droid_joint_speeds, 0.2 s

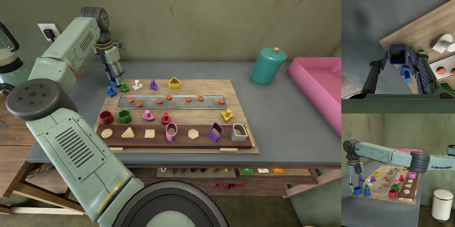R joints -55 100 85 62 83 99 21, 812 260 870, 0 0 -100, -47 -88 0, 49. Torso joints 571. Base. Head 0 50. Camera 233 0 1297, 65 0 -76, 0 -100 0

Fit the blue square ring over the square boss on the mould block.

[-0.01, -0.01, 0.01, 0.00, 0.01, -0.01, 0.00, 0.59, 0.000, 0.000, 0.000, 0.00, 0.00, 0.00]
